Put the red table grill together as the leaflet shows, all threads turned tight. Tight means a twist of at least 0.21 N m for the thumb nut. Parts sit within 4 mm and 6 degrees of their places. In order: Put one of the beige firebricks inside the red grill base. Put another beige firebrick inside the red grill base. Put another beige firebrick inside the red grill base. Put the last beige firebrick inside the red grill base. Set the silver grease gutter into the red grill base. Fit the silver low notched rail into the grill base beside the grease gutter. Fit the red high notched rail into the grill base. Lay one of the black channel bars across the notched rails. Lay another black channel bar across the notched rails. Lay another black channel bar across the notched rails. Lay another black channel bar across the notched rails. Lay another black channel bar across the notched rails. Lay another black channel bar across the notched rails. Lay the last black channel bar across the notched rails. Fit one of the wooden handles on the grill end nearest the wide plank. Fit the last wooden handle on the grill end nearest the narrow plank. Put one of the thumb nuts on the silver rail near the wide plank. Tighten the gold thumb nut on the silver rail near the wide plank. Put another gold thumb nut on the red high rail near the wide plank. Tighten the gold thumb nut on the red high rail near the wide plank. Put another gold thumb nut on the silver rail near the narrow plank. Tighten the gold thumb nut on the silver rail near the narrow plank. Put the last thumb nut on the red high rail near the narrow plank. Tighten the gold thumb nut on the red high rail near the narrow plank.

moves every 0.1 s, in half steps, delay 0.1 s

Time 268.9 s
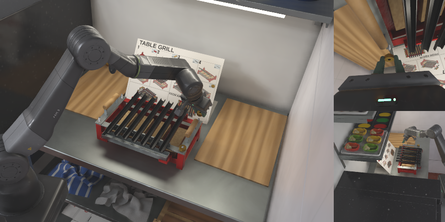C538 R547707515532586539422500563026e451611466

R497506499
hold
hold
hold
R497498499
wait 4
R496496499
hold
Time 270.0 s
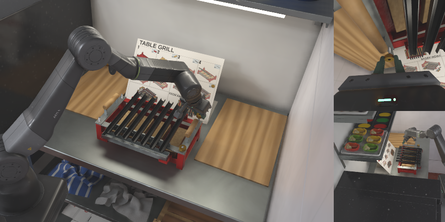C538 R547709515532587539423500564026e451612467

hold
hold
R497506499
R497516499
R497518499
R497514499
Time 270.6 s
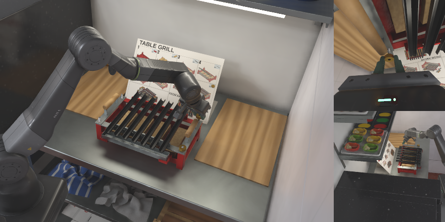C538 R547711515532586539423500564026e451613467

hold
hold
hold
R497506499
R497514499
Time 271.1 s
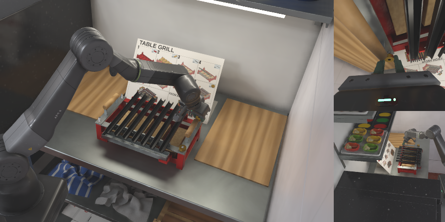C538 R547714515532586539423500564026e452613468

R497512497
hold
hold
R497502497498500501510
hold
hold
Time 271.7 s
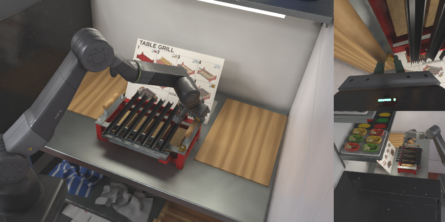C538 R547714515532586539423500563026e453614468

hold
R499498498500500500500
hold
R497498499
hold
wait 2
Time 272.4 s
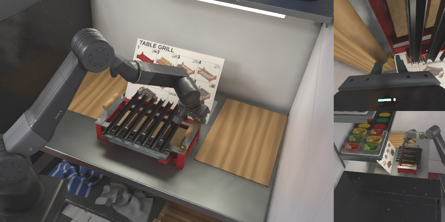C538 R547715515532587539423500563036e453614468

R497498499490500509500
R497500497478500518500
R497500497473500521500
R495500497471500522500
R494498496471500522500
